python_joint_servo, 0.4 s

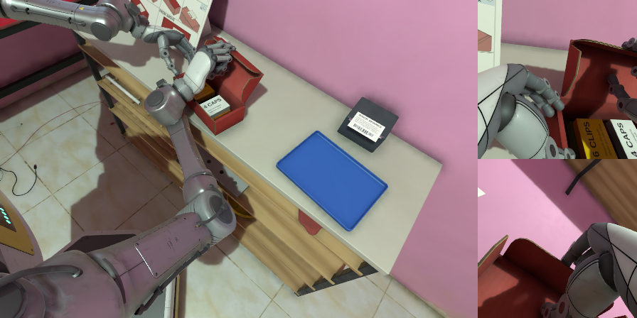R joints 43 7 -62 72 -72 -77 100, 717 55 893, 95 -17 -27, 27 -5 96, 26, tips 14 22 134, 16 81 135, 7 47 80, -11 43 71. L joints 45 64 -57 110 71 -29 71, 653 170 831, -12 -77 -63, -99 5 13, 53, tips 13 -17 134, 25 -86 136, 7 -86 135, -12 -86 131. Torso joints 617. Base. Camera 230 -359 1372, 45 30 -84, 66 -75 9
right.servo_j([0.754, 0.117, -1.075, 1.249, -1.255, -1.346, 1.745])
right.gripper.move(0.026)
right.move_thumb(0.014, 0.022, 0.134)
right.move_index(0.016, 0.081, 0.135)
right.move_middle(0.007, 0.047, 0.080)
right.move_ring(-0.011, 0.043, 0.071)
left.servo_j([0.783, 1.120, -0.992, 1.923, 1.248, -0.510, 1.241])
left.gripper.move(0.053)
left.move_thumb(0.013, -0.017, 0.134)
left.move_index(0.025, -0.086, 0.136)
left.move_middle(0.007, -0.086, 0.135)
left.move_ring(-0.012, -0.086, 0.131)
torso.move(0.617)
base.move(0.000, 0.000, 0.000)

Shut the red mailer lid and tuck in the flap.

right.servo_j([0.752, 0.115, -1.080, 1.232, -1.259, -1.345, 1.759])
right.gripper.move(0.039)
right.move_thumb(0.011, 0.005, 0.135)
right.move_index(0.017, 0.073, 0.134)
left.servo_j([0.775, 1.108, -0.999, 1.913, 1.237, -0.503, 1.227])
left.gripper.move(0.050)
left.move_thumb(0.014, -0.019, 0.134)
left.move_index(0.025, -0.085, 0.136)
left.move_middle(0.007, -0.085, 0.135)
torso.move(0.615)
